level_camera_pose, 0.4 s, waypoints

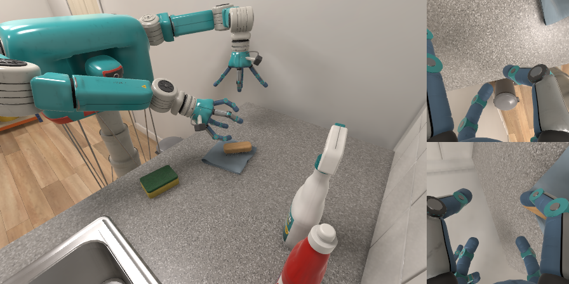R 49 317 509, 88 47 8, -38 62 69, 77, tips 0 -47 123, 42 0 124, 0 43 123, -46 0 123. L 94 283 710, 5 100 -6, -22 -4 -98, 22, tips 0 17 123, 92 0 112, 0 -18 123, -93 0 111. Camera 454, -1 60 80, 100 2 0
R512579377588547508462562569077t500500500i500500500m500500500r500500500 L524571427505600494478496402022t500500500i500500500m500500500r500500500

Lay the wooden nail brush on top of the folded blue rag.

R496574358574568502452550572077i499500500 Li504500496r497500497
